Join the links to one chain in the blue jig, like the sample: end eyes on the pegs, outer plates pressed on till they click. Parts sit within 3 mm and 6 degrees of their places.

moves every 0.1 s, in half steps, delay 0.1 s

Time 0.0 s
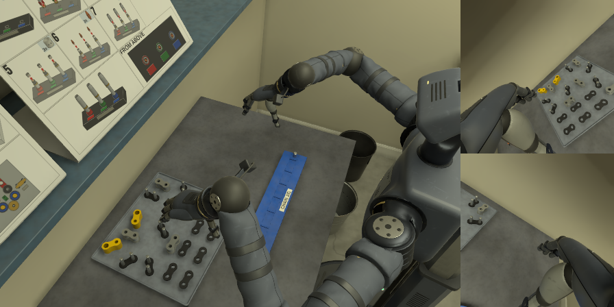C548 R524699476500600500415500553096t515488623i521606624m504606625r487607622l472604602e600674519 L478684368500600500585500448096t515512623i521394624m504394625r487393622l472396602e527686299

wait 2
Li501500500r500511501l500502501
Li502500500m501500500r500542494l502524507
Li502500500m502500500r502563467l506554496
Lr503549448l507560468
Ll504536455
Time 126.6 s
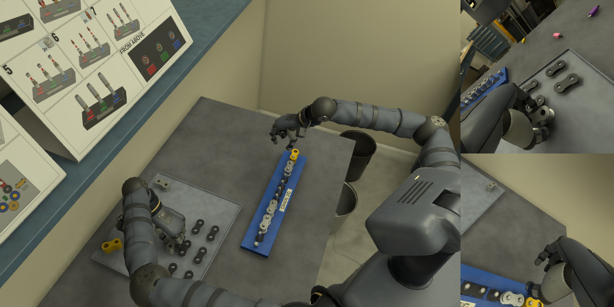C548 R543722469500600500417500556019t515524624i515571625m507544574r490540566l478539560e643683443 L455757394499600500408500540017t515475624i515430626m507456574r490460566l478461560e456697335

hold
hold
Lt500496500i500505500
Lt500495500i500506500
Lt500495500i500506500
Lt500495500i500506500
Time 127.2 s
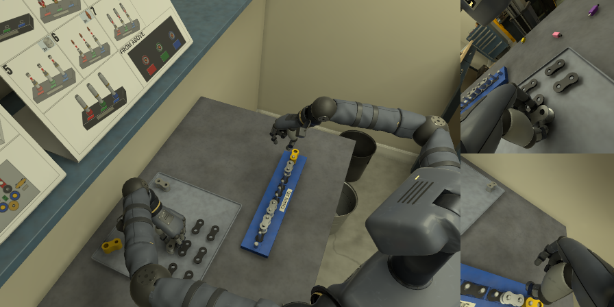C548 R543722468500600500417500556019t515524624i515571625m507544574r490540566l478539560e643683443 L455757395499600500408500540011t515472624i515435626m507456574r490460566l478461560e456698335

Li500506500
Lt500496500i501506500
Lt499496500i500501500
Lt499495500
Lt500497500
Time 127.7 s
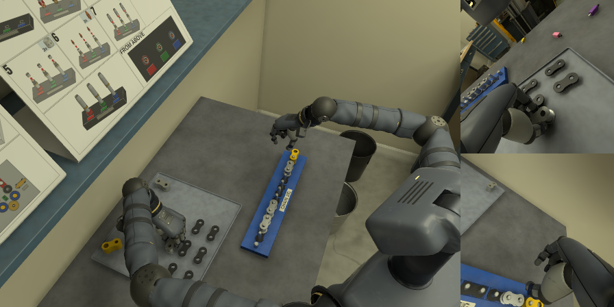C548 R543722468500600500417500556019t515524624i515571625m507544574r490540566l478539560e643683443 L455757394499600500408499540002t515466625i516441626m507456574r490460566l478461560e456698335

Lt500496498i501507498
Lt501493497i502512497m500500497r500499498l501500498
Lt501491496i502512496r500500497
R502500501 L500494500t501491497m500500497r500500497l501500497
R510500515500504500500 L500476500m500500497r500500497
R521498533500506500500 L502450501t501492498i501508497m500500497r500500497l501500498
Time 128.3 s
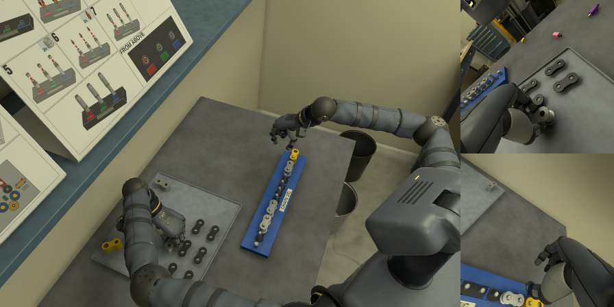C548 R543722469500600500417500556019t515524624i515571625m507544574r490540566l478539560e643683444 L455757394499600500408500540000t515464623i516444625m507456571r490460563l479461557e456698335

R532498548500508500500 L515424506m500500497r500500497l500500498
R538498554500512500500 L531406515
R533500547500510500500 L551406527m500500497r500499497l500500498e502460517
R522500533500506500500 L570414535e507464527
R511498518 L582426542m500500497r500499498l500499498e514474536
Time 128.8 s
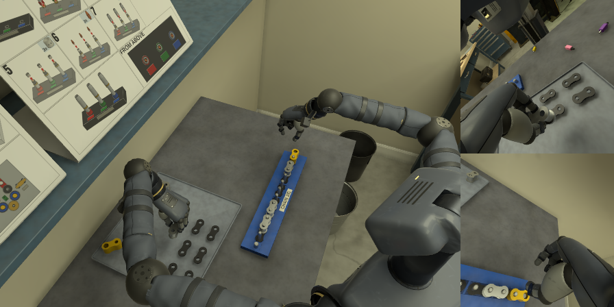C548 R550722480500600500422500563019t515524624i515571625m507544574r490540566l478539560e646683443 L461737398499600500408499540000t515463623i516444625m507456567r490460559l479461554e456690336

L589438546e519474543
L596456553
R501500498 L603474554m500499498r499499499l500499499
L604488555
L604496555e541494558
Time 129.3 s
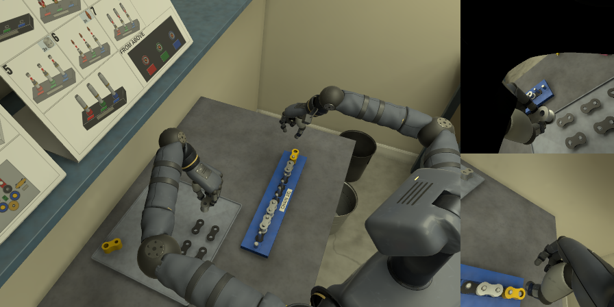C548 R552722482500600500423500563019t515524624i515571625m507544574r490540566l478539560e647683443 L486722411499600500408499540000t515463623i516444625m507456563r490459557l478459552e462684348

L604500555r500498499l500499499
L604502555
L604510555
L604520555e566504558
L599534552e569506556
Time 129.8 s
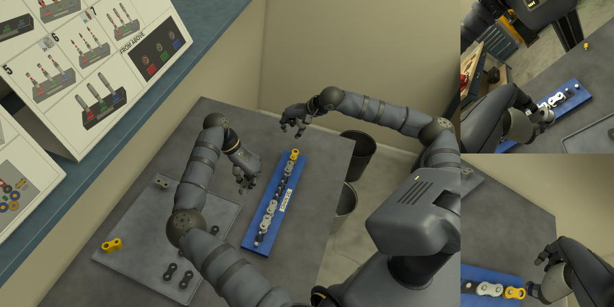C548 R552722482500600500423500563019t515524624i515571625m507544574r490540566l478539560e647683443 L514723426499600499408500540000t515463623i516444625m507455562r490457556l478458551e476685365

L594546549
L582558542
L565564535
L536558521
L514546508
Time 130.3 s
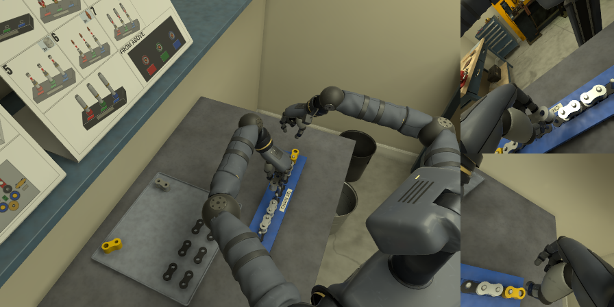C548 R552722483500600500423500563019t515524624i515571625m507544574r490540566l478539560e647683443 L538736439499600499408500540000t515463623i516444625m507455562r490457556l478458551e495690378

L502524501
hold
hold
hold
hold
L498498499501500498500
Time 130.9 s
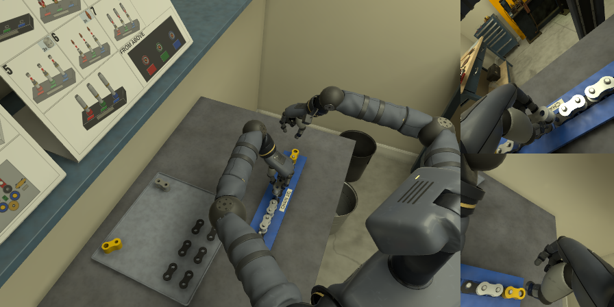C548 R552722482500600500423500563019t515524624i515571625m507544574r490540566l478539560e647683443 L540743440499600500408500540000t515463623i516444625m507455562r490457556l478458551e498693379

L501500498501496494500
L504502498501492487500
L504506498
L501510498
L501510498
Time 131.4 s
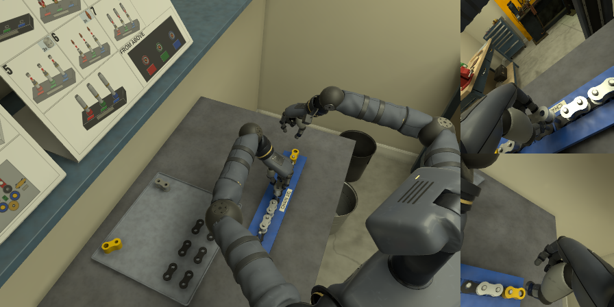C548 R552722482500600500423500563019t515524624i515571625m507544574r490540566l478539560e647683443 L540743440506600500407505536000t515463623i516444625m507455562r490457556l478458551e495696377

L500510500
L500510500
L500510500e499498497
L498510499
L498510499
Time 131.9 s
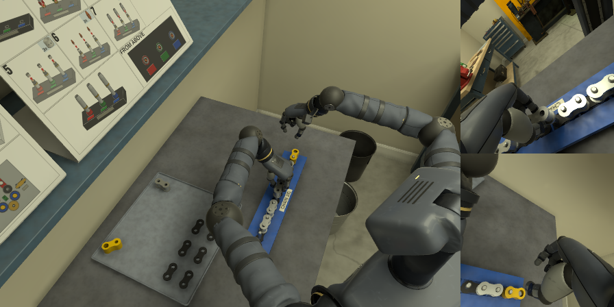C548 R552722482500600500423500563019t515524624i515571625m507544574r490540566l478539560e647683443 L540746440506600500407505536000t515463623i516444625m507455562r490457556l478458551e496697377

L501512498
L500510500
L500510500
L500510500
L501510498
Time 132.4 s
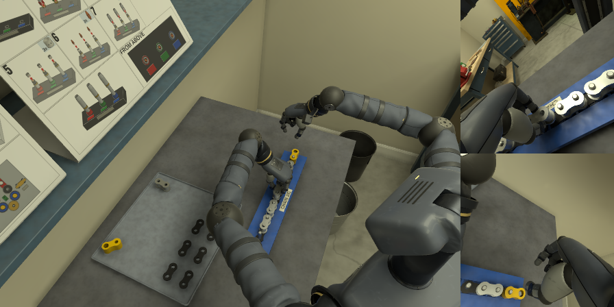C548 R552722482500600500423500563019t515524624i515571625m507544574r490540566l478539560e647683443 L540749440506600500407505536000t515463623i516444625m507455562r490457556l478458551e496698377

L501510498
L500510500
L500510500
L500510500t502493498
L500508500
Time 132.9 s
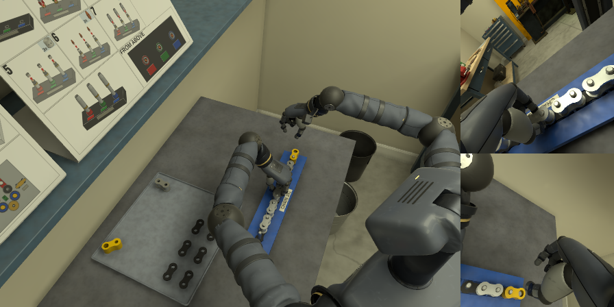C548 R552722482500600500423500563019t515524624i515571625m507544574r490540566l478539560e647683443 L540753440506600500407505536000t515463623i516444625m507455562r490457556l478458551e497700377

hold
hold
Lt501494498i501507498
Lt500498499i500503499
Lt500501500i500499500
Lt500502500i500498500
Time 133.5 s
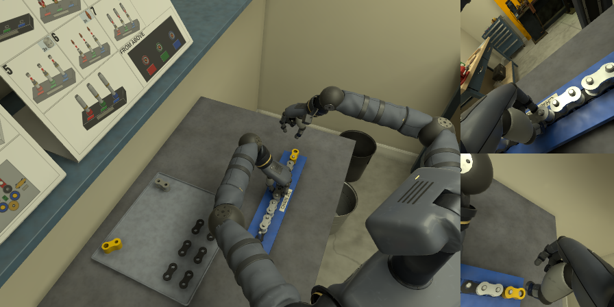C548 R552722482500600500423500563019t515524624i515571625m507544574r490540566l478539560e647683443 L540754440506600500407505536000t516464623i516444625m507455562r490457556l478458551e497700377

Lt500503500i500497500
Lt500504500i499496500
Lt500509500i499490500m500500502r500500503l500501501
Lm500501507r500502506l501503503
Lt500505501i500494500m500501505r500504505l501502506
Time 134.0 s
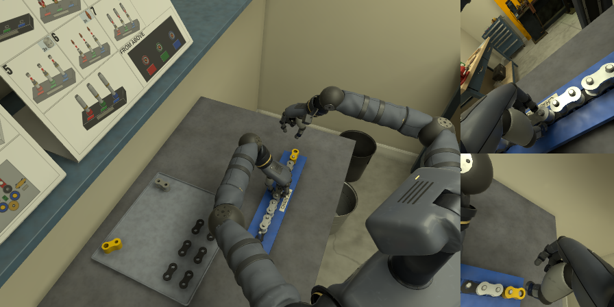C548 R552722482500600500423500563019t515524624i515571625m507544574r490540566l478539560e647683443 L540754440506600500407505536009t516470624i515437625m507455563r490457556l478458551e497700377

Lm499501507r500502505l501501504
L501498498i500499500m499500505r500499503
R501500489 L501478498t500501500m500500505r500499503l500500502
R506500478 L497452498500498500500r500500502
R505498480 L480428491500490500500m500500502l500500502e460464486
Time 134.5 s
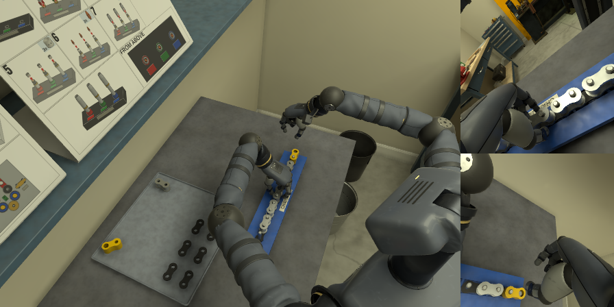C548 R552722482500600500423500563019t515524624i515571625m507544574r490540566l478539560e647683443 L540752440506600500407505536017t515475624i515431625m506456572r490459564l478460557e496699377

L459412483500480500500r500501501e435454472
L435412477499470502500l501500501
L418418469499464502500l501500501
L405432464499460502500
L398446460499458502500
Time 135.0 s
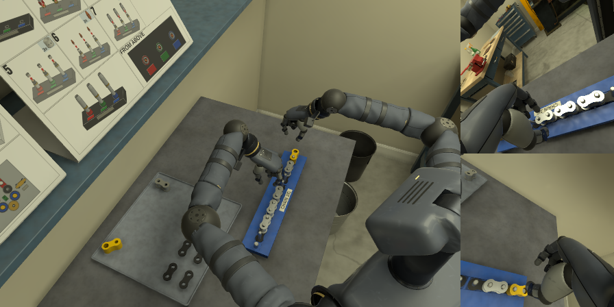C548 R552722479500600500423500563019t515524624i515571625m507544574r490540566l478539560e649683442 L527730435504600501401504516017t515476624i515431625m506457574r490460566l479461559e479689368

L395466458499456502500e424484415
L390482458498454503500e432482410
Re499496502 L386494458496456502500e442488412
L386498458497458501500
L392500459499462502500
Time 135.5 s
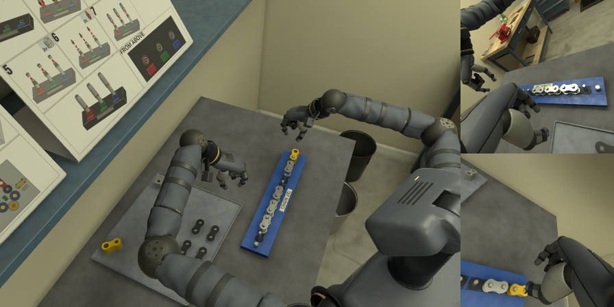C548 R552722479500600500423500563019t515524624i515571625m507544574r490540566l478539560e648683442 L498722424501600501403501475017t515476624i515431625m506457574r490460566l479461559e460685344

L400502461499470502500
L422500471499478502500
L446500481497486501500
L474500490
hold
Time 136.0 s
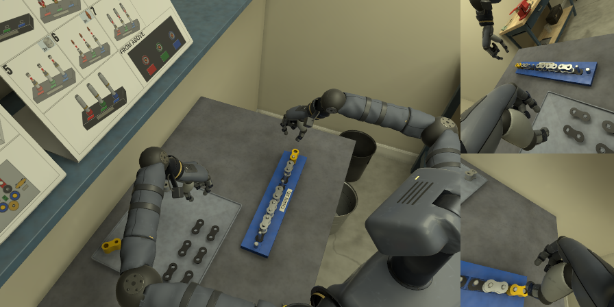C548 R552722479500600500423500563019t515524624i515571625m507544574r490540566l478539560e649683442 L474722415500600500413500451017t515476624i515431625m506457574r490460566l479461559e453686328

hold
hold
L500500500 B500500496
R500500500 B500500485
B500500468
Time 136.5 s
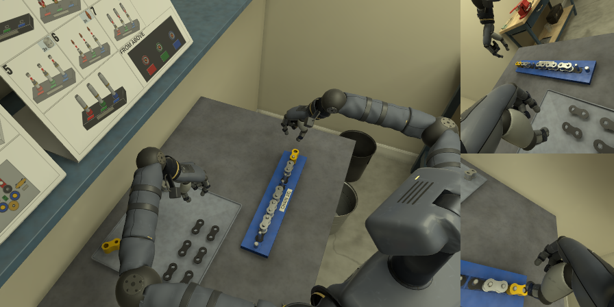C548 R554722479500600500423500564019t515524624i515571625m507544574r490540566l478539560e649683442 L474722415500600500413500451017t515476624i515431625m506457574r490460566l479461559e453686329

R505500503 L505498503 B500500452
R508500502 L507498504 B500500440
R506500501 B500500434
R503500499500502500500 B500500434
B500500439
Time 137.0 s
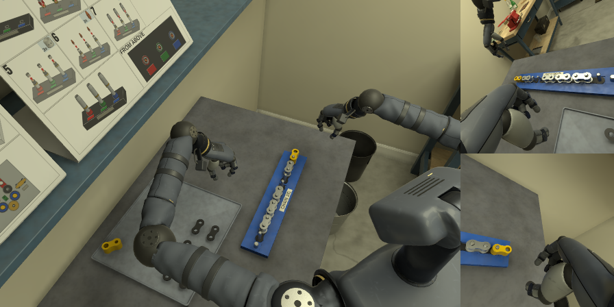C548 R588722484500600500438500578019t515524624i515571625m507544574r490540566l478539560e671683429 L497722437500600500405500470017t515476624i515431625m506457574r490460566l479461559e457686353

R499498497500500500500 B500500448
R498498499 B500500462
L498500499 B500500479
R494500499 L497500498
L493500496
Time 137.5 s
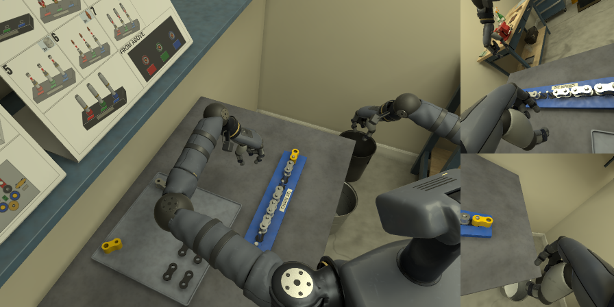C548 R612722482500600500450500587019t515524624i515571625m507544574r490540566l478539560e688683414 L515722449499600500401499484017t515476624i515431625m506457574r490460566l479461559e465686375

hold
R500500500 L500500500
R502500501
hold
hold
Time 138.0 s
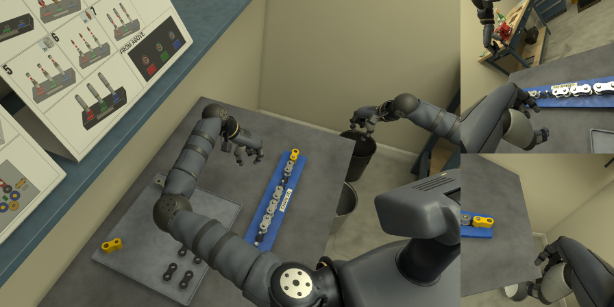C548 R611722482500600500450500587019t515524624i515571625m507544574r490540566l478539560e688683414 L514722449500600500401500484017t515476624i515431625m506457574r490460566l479461559e465686375

hold
L477500500500496500500
L451500502500488500500
L422500504500480500500
L401500503500472500500
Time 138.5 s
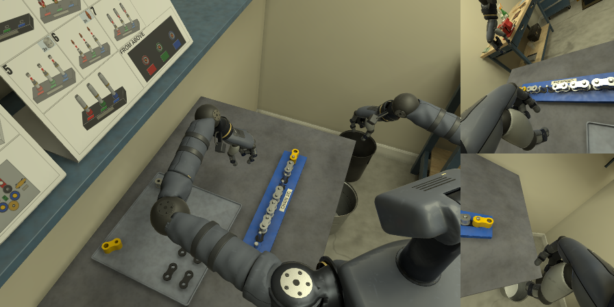C548 R611722482500600500450500587019t515524624i515571625m507544574r490540566l478539560e688683414 L507722449500600500402500478017t515476624i515431625m506457574r490460566l479461559e463686373

L387498504500466500500e474492460
L382500504500460500500
L382500504502456501500
L384506505502456501500
L384518505500456500500
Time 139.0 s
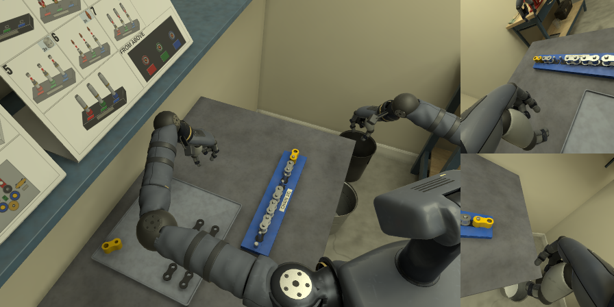C548 R611722482500600500450500587019t515524624i515571625m507544574r490540566l478539560e688683414 L476722450500600500416500446017t515476624i515431625m506457574r490460566l479461559e457685363

L387532504500458500500e491504479
L394546504499458502500e494506487
L406560504501462503500e496514491
L417570503502468501500
L432568502502474501500
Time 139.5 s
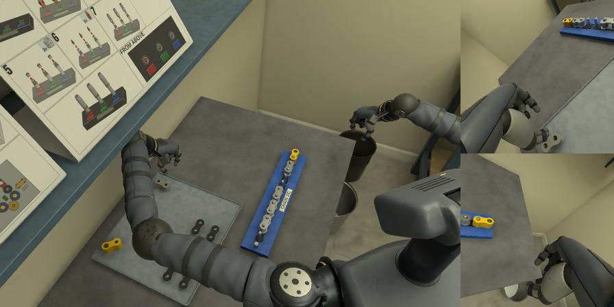C548 R611722482500600500450500587019t515524624i515571625m507544574r490540566l478539560e688683414 L448734451500600500442500418017t515476624i515431625m506457574r490460566l479461559e455688359

L460560502499484502500
L485546503
L497524501502500501500
L500506500502500501500
hold
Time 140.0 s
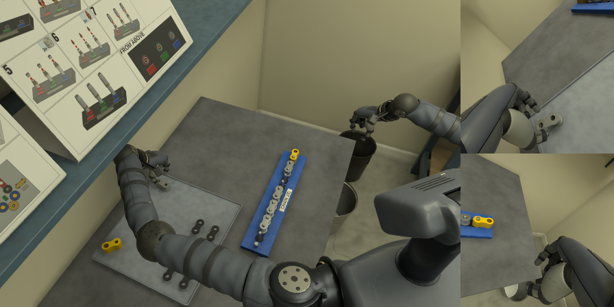C548 R611722482500600500450500587019t515524624i515571625m507544574r490540566l478539560e688683414 L440746451500600500451500413017t515476624i515431625m506457574r490460566l479461559e456693360

hold
L502516501
L503534502
L503542502
L500540500
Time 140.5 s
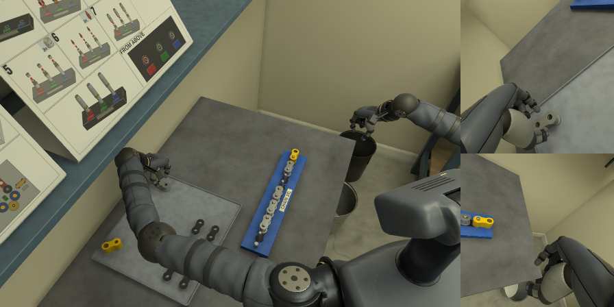C548 R611722482500600500450500587019t515524624i515571625m507544574r490540566l478539560e688683414 L440751452500600500451500413017t515476624i515431625m506457574r490460566l479461559e457695360

L500530500
L500520500
L500510500
hold
hold
